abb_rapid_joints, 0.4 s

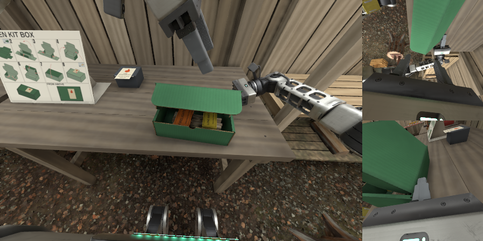R joints 65 40 -70 60 -35 77 -93, 527 -134 897, -10 95 -31, 99 11 0, 0. L joints 108 26 -69 106 -71 80 -11, 366 -33 1123, 13 -52 -85, 97 -9 21, 60. Torso joints 339. Base. Head 3 48. Camera 118 3 1210, 66 3 -75, 4 -100 0
T_ROB_R: MoveAbsJ [65.4,40.2,-70.4,60.2,-34.5,77.0,-92.7], vmax, fine, tool0;
T_ROB_R: g_MoveTo 0.0;
T_ROB_L: MoveAbsJ [107.7,26.3,-68.9,106.1,-71.4,80.5,-11.5], vmax, fine, tool0;
T_ROB_L: g_MoveTo 60.1;
Set_torso [339.3];
Set_base [0.0,0.0,0.0];
Set_head [2.5,48.4];

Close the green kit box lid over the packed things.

T_ROB_R: MoveAbsJ [63.9,50.7,-67.3,66.4,-34.0,75.0,-93.0], vmax, fine, tool0;
T_ROB_R: g_MoveTo 19.0;
T_ROB_L: MoveAbsJ [107.6,26.3,-68.9,106.1,-71.4,80.5,-11.5], vmax, fine, tool0;
Set_base [-0.1,0.0,0.0];
